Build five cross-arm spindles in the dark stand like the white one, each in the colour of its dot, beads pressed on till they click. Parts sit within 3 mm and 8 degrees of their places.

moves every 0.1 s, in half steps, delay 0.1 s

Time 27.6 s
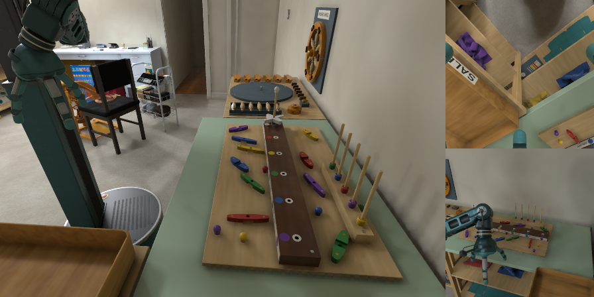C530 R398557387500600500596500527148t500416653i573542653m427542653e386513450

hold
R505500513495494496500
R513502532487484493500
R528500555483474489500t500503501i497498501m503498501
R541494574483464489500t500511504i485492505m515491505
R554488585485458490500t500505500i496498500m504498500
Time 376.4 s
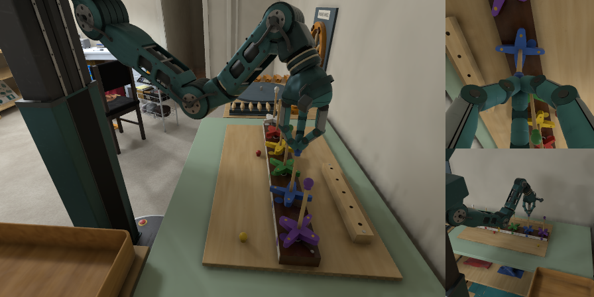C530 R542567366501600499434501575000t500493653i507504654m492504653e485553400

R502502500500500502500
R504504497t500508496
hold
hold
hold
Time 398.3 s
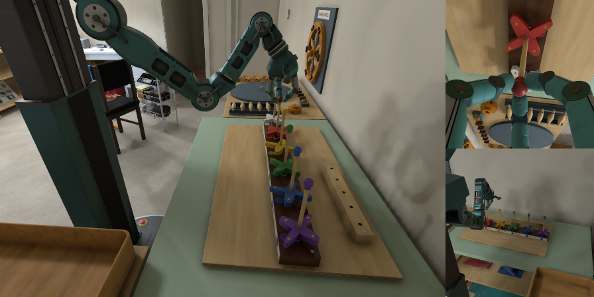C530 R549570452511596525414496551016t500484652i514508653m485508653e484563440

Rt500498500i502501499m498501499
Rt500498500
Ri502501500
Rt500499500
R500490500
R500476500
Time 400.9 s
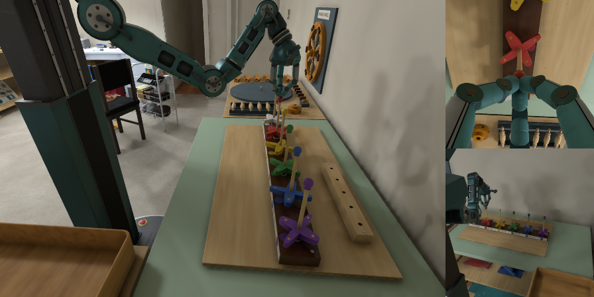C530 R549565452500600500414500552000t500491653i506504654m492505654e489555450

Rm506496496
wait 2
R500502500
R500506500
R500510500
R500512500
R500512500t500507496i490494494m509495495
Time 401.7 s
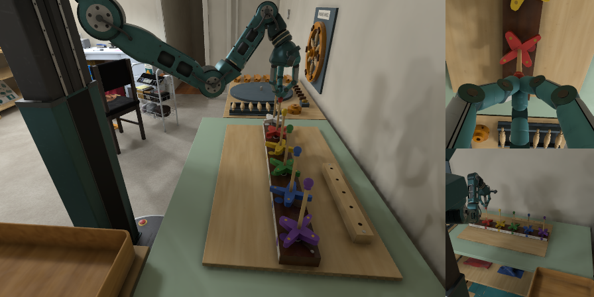C530 R549566452500600500414500552000t500492653i506503653m493504653e489555450

R500516500
R500520500
R500524500t500507497
R502528500
R502530500
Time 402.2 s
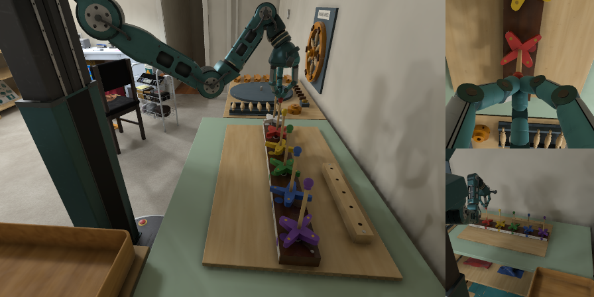C530 R549567452501600500414501552000t500492653i506504653m492505653e488556449

R502502500
hold
R504504501
R500504500500500500500i490494495
hold
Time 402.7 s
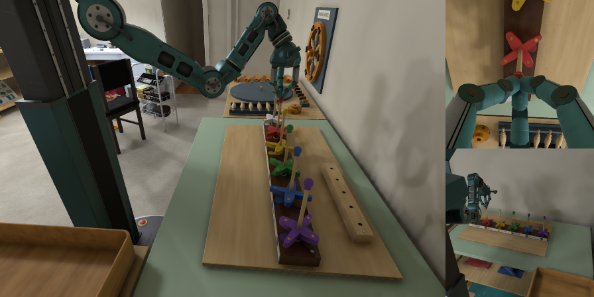C530 R550566452500600500414500552000t500492653i506503653m493504653e489555449

hold
R498496500500500502500
R498486502
R500486502
Rt500508496i489494493m510494494
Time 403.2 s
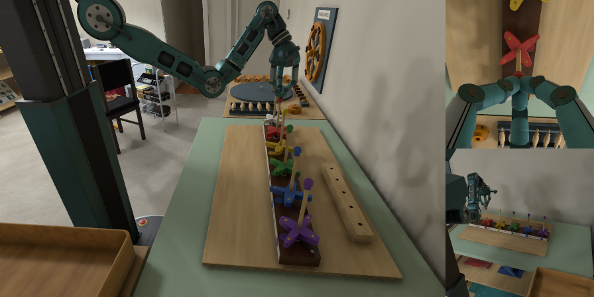C530 R549565452500600500414500552000t500492653i506503654m493504653e489555450

Ri488493493m511494494
Rt500509495i487493492m512493493
Rt500506497i491495495m508495495
Rt500516493i493496496m506496498
Rt500525493i497498500m503498501
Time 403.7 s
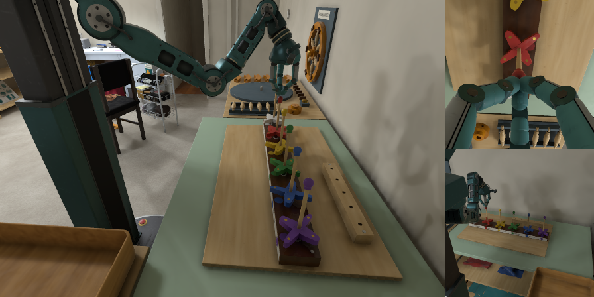C530 R549564452500600500414500552000t500492653i506503654m493504653e490554450

Rt500535488i505503505m492505508
Rt500536484i509505507
Rt500530483i510506505
Ri503502502m502499500
Rt500504497i498499500m500500501
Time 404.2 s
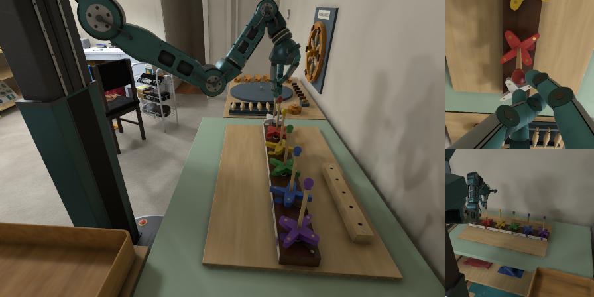C530 R549564452500600500414500552026t500528640i516509661m485509661e490554450

Rt500501500i494497496m502499498
Rt500488508i493496485m503498486
Rt500481511i498499466m503498466
Rt500475512i506503458m495503457
Rt500481508i509505467m491505466
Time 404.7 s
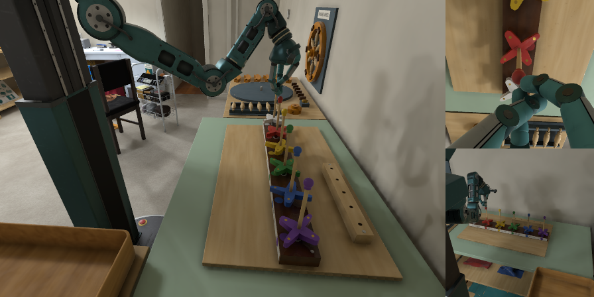C530 R549564452500600500414500552009t500521644i507504647m492504647e490554450

Rt500480511i505503479
Rt500489505i503502494m497502494
Rt500494502i502501497m498501497
R498500500500498498500
R488500509497492495500t500497501i500500498m500500498
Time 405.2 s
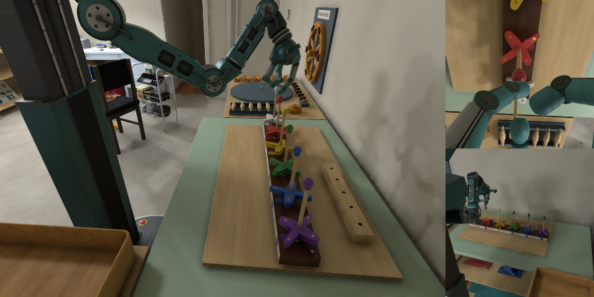C530 R549564452500600500414500552012t500503652i517510615m483510615e490554450

R479502517494484489500
R472512524490478484500
R470524525488474480500
R472530522487474478500
R477532517487474476500
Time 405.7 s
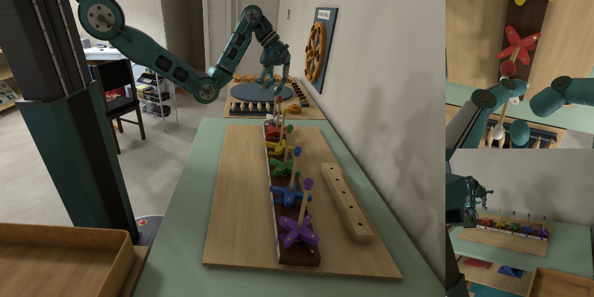C530 R544567456512599494408513538010t500500653i517510613m483510613e482563453

R480536514485474477500
R482538514483474477500
R484542511483476477500
R488546509481476477500
R489550508481478479500
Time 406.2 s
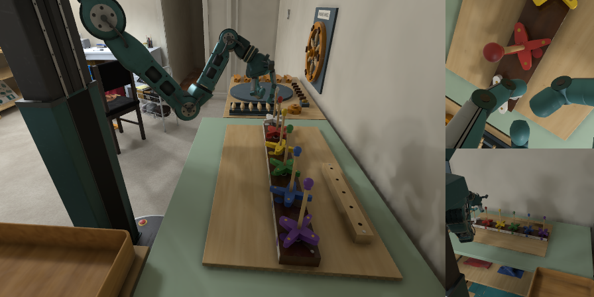C530 R540576460534593486408536513010t500500653i517510613m483510613e464578452

R493550504484482481500
R496546491
R497540476497496496500
R497540466
R496542460
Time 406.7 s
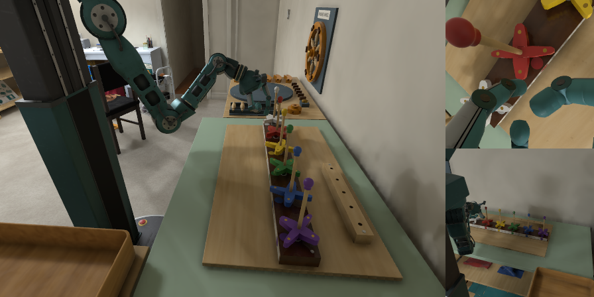C530 R538588459548586481412548497010t500500653i517510613m483510613e448587445

R497538464
R497530474
R499518486
hold
hold
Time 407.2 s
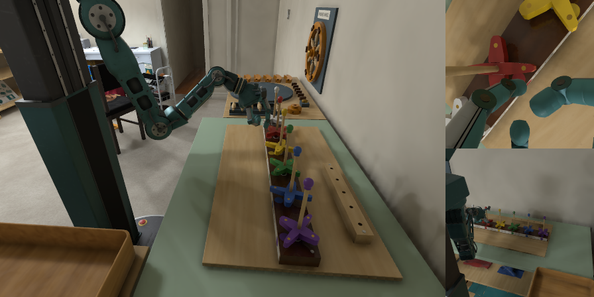C530 R537596451548586482412548496010t500500653i517510613m483510613e442589440

hold
hold
R500510500
R500522498500500498500
R500526498
R500520498
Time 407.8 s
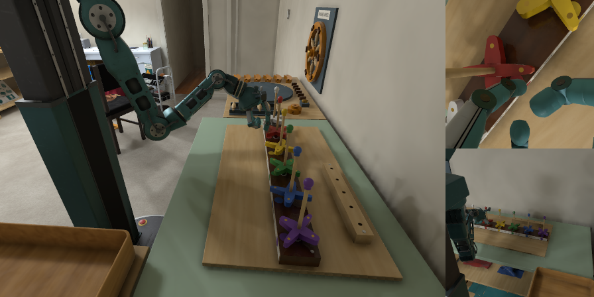C530 R538599451548586481413549496010t500500653i517510613m483510613e441590440

R502510491500502500500
R503504485500504500500
R503500487
hold
R498496502
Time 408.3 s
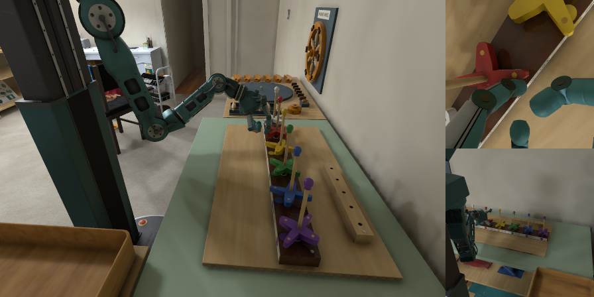C530 R538601448548586481413549498010t500500653i517510613m483510613e440590439

R497492507
R499478506
R500466500500502500500
R504474479500506500500
R505490456500510500500
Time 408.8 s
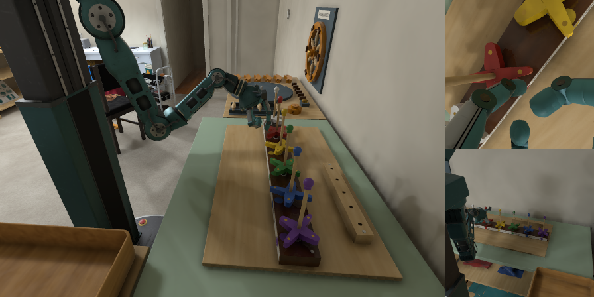C530 R538596449548585480413549499010t500500653i517510613m483510613e442589440

R508500439500514500500
R507502437500514500500
R507502445500512500500
R506500458500510500500
R503500477
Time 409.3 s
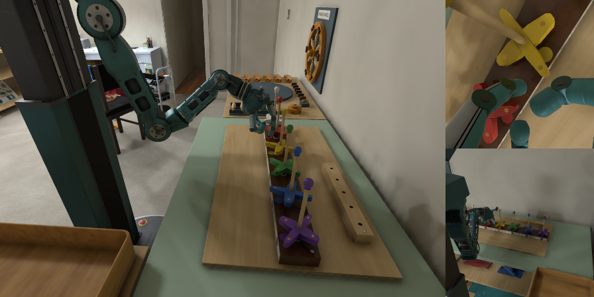C530 R540596435545586475413548508010t500500653i517510613m483510613e443589437

hold
hold
hold
R500512500
R500524500500502500500
R498528500
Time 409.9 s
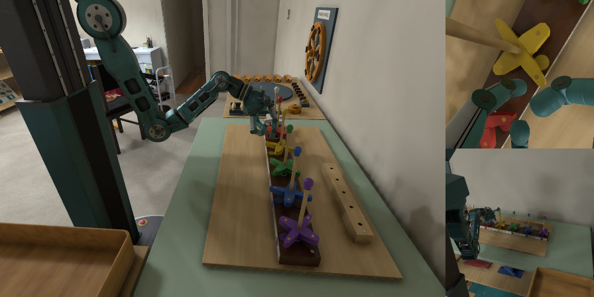C530 R540598433545586475413548510010t500500653i517510613m483510613e443589437

R496522501
R490512490500502500500
R481504479500506500500
R480500472500508500500
R481500469500508500500
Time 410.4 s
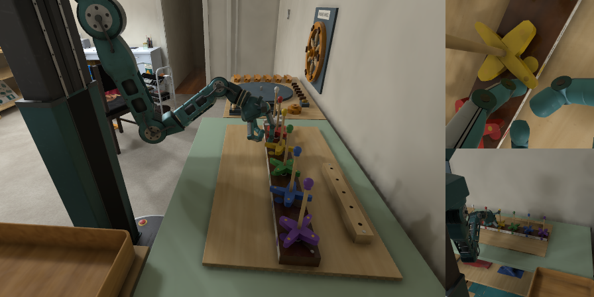C530 R537601430544586473413548513010t500500653i517510613m483510613e439590436

R489500468500508500500
R495500466500508500500
R500498469500508500500
R503498473498508500500
R503500483
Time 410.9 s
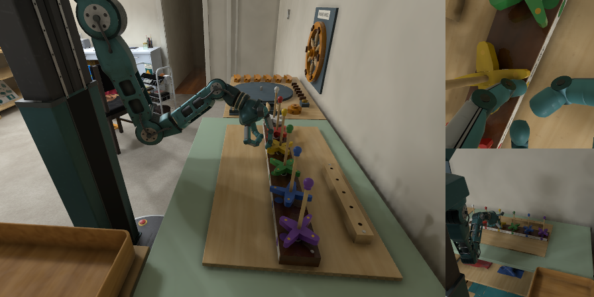C530 R535601422542586470415548519010t500500653i517510613m483510613e438591434

hold
R500498502
R499492506
R499476506
R500464500502500502500
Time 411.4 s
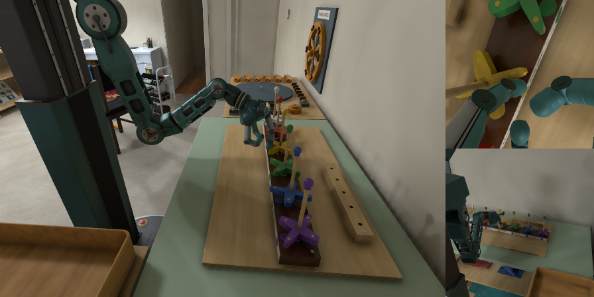C530 R535600421541586469415548520010t500500653i517510613m483510613e439591434

R508472480507504503500
R515490456513508503500
R520500441517508505500
R520500437519508504500
R515500446517506503500
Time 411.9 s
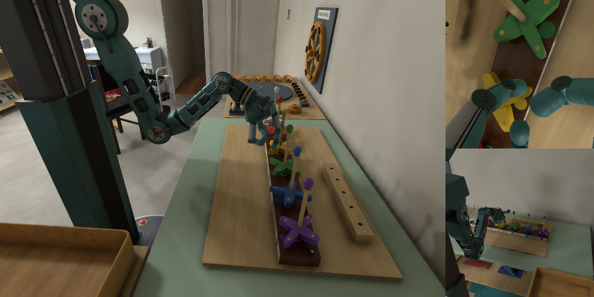C530 R539596412538589476415544528010t500500653i517510613m483510613e446589432

R512500461511506502500
R506500478504504501500
hold
R500500500
R500500502500500500500
R500502502
